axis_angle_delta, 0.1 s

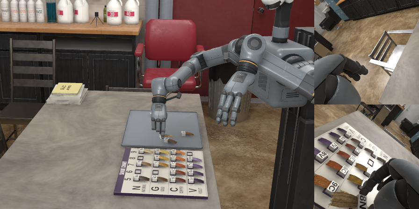R 514 -104 853, 0 4 -100, 31 95 4, 10, tips 16 27 123, 25 64 125, 6 44 64, -13 42 57. L 434 442 1153, 0 0 -100, -71 -70 0, 96, tips 17 13 122, 29 -106 123, 6 -107 125, -18 -107 121. Base. Camera 944 1599 1633, -22 -91 -34, -97 22 2

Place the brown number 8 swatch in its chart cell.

right position: 4.2 2.5 -0.1; rotation: 0.01 -0.09 -1.00 4.5; gripper: 0.0; thumb: 0.2 1.1 -0.2; index: -0.1 -1.1 -0.3; middle: 0.0 0.0 0.1; ring: 0.0 0.0 0.0
left position: 0.0 0.0 0.0
